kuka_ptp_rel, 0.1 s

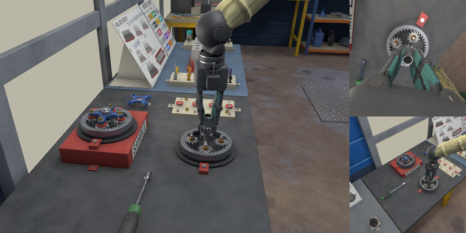R joints 150 32 20 118 -50 -52 106, 640 -254 113, 0 1 -100, -91 -41 -1, 24. Torso joints 561. Base. Camera 456 475 509, 32 -82 -47, -93 -36 0

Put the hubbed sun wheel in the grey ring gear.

PTP_REL {A1 -0.62, A2 0.05, A3 -0.12, A4 0.15, A5 -0.64, A6 0.63, A7 0.39}
GRIP(0.5)
